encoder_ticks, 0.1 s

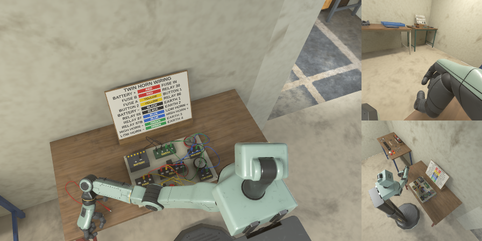R joints -53 42 42 44 -96 -63, 285 539 45, -39 -27 -88, -58 81 1, 9, tips 22 36 129, 23 77 130, 8 52 89, -14 49 80. Torso joints 690. Base. Camera -178 327 1574, 51 -22 -83, -35 -94 3
1440,2530,2521,2549,958,1332,9,22,36,129,23,77,130,8,52,89,-14,49,80,690,0,0,2048

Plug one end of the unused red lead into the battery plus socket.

1444,2540,2499,2550,964,1321,9,22,36,129,23,77,131,8,52,89,-14,49,80,690,14,0,2048
